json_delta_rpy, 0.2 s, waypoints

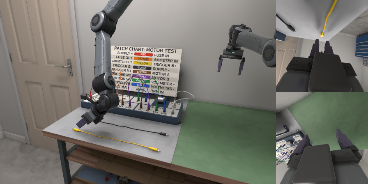R 369 -78 1121, 0 2 -100, 1 -100 -2, 94. L -227 466 915, -14 73 -67, -98 -19 0, 22. Base. Camera -732 -156 1353, 80 49 -34, 52 -85 1

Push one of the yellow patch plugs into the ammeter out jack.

{"right": {"position": {"x": -0.6, "y": -0.5, "z": -0.6}, "rotation": {"roll": -0.3, "pitch": 0.0, "yaw": -0.4}}, "left": {"position": {"x": 0.0, "y": 0.0, "z": -2.0}, "rotation": {"roll": -0.6, "pitch": -0.2, "yaw": 0.6}}, "base": {"forward": 0.2, "left": -0.2, "turn_left": 0.0}}
